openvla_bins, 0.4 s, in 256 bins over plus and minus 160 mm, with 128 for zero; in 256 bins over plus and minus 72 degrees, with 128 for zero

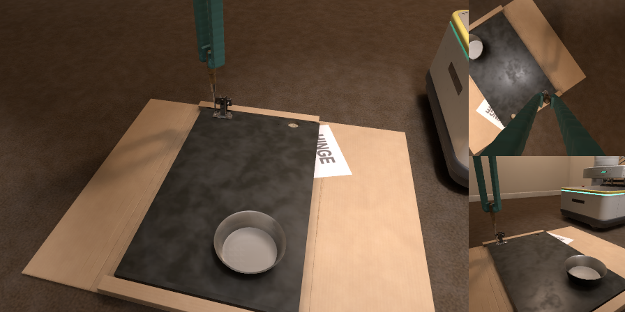R -65 -280 948, 2 72 70, -57 -57 60, 22. Camera 681, -2 -72 -69

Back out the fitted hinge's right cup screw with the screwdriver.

129 128 129 129 173 171 18
